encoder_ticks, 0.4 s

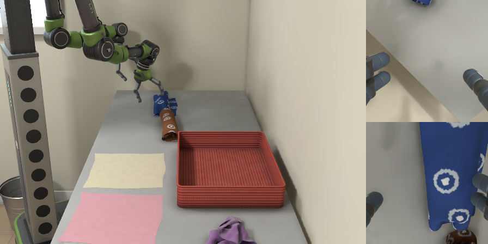R joints -29 11 74 18 -98 53, 474 -3 865, 28 -12 -95, 87 -38 31, 99, tips 0 -59 145, 12 58 147, -12 57 147. L joints 12 -5 101 11 -110 -14, 469 236 925, 47 -24 -85, -88 -7 -47, 82, tips 0 50 146, 12 -49 147, -12 -49 147. Torso joints 786. Base. Camera -360 -2001 1587, 42 83 -37, 89 -45 0
1717,2175,2890,2250,928,2653,99,0,-59,145,12,58,147,-12,57,147,2184,1996,3192,2174,794,1891,82,0,50,146,12,-49,147,-12,-49,147,786,0,0,2048

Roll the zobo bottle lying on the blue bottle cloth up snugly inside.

1719,2188,2823,2247,979,2635,100,0,-59,145,12,57,147,-12,58,146,2184,1996,3191,2174,794,1890,82,0,50,146,12,-49,147,-12,-49,147,786,0,0,2048
